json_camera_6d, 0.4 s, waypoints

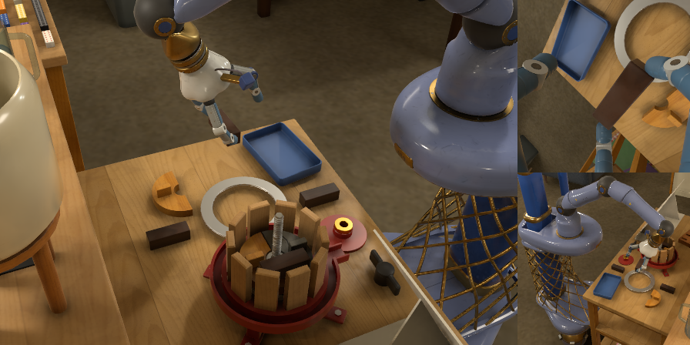R -48 -101 1061, 37 51 78, -79 61 -2, 89, tips 0 -55 147, 43 25 146, -45 26 146. Base. Camera 843, 3 -74 -68
{"arm": {"position": [-0.048, -0.101, 1.061], "rotation": [0.480, 0.609, -0.631, -0.793, 0.609, -0.016], "gripper": 0.089, "thumb": [0.000, -0.055, 0.147], "index": [0.043, 0.025, 0.146], "middle": [-0.045, 0.026, 0.146]}, "base": [0.000, 0.000, 0.000]}

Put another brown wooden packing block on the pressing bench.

{"arm": {"position": [-0.071, -0.098, 1.163], "rotation": [-0.250, 0.655, -0.713, -0.875, 0.162, 0.456], "gripper": 0.074, "thumb": [0.000, -0.055, 0.147], "index": [0.037, 0.024, 0.146], "middle": [-0.039, 0.025, 0.146]}, "base": [0.000, 0.000, 0.000]}
